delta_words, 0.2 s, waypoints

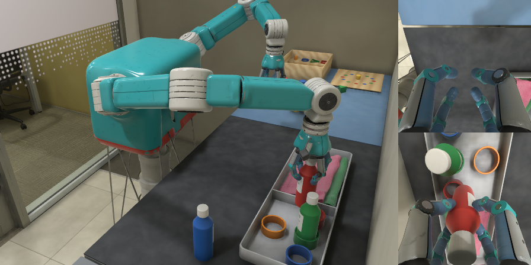R 265 507 709, 0 100 0, -27 0 96, 40, tips 0 -27 123, 24 0 122, 0 27 123, -30 0 123. L 267 466 1234, 0 100 0, 96 0 28, 32, tips 0 23 123, 23 0 123, 0 -23 123, -23 0 123. Base. Camera 1465, -1 47 88, 100 2 0

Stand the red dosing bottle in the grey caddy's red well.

R right 23 down 8 near 7 tipaway 0 close 15t500529484i464500476m499461474r539500476 L right 0 open 1t500501500i500500500m500501500r500500500 B500500500
